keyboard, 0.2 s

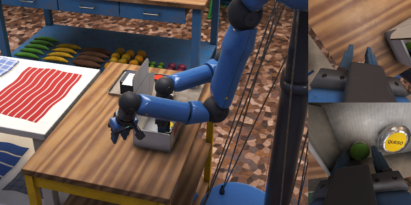R 29 1142 1591, 0 100 0, 29 0 96, 59. L -143 1046 1434, -23 91 36, 84 0 54, 32. Base. Camera 1184, -1 53 85, 100 1 0

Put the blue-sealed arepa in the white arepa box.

R> r37 w2
